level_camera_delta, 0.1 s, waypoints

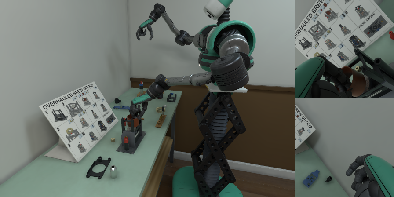R -21 45 1309, 1 100 -1, -100 1 -6, 41, tips 15 8 117, 15 85 118, 6 43 74, -10 40 66, -21 39 59. L -55 402 821, -13 98 -13, 97 10 -21, 0, tips 14 -40 124, 23 -52 125, 6 -54 124, -10 -43 56, -22 -41 51. Base. Camera 551, -1 35 94, 100 2 0

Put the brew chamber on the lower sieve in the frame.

R500500501500500500501t499501499m500500500r500500500l500501499 L493507503500500497500t503480491i498511495m499508496r500500500l501501501
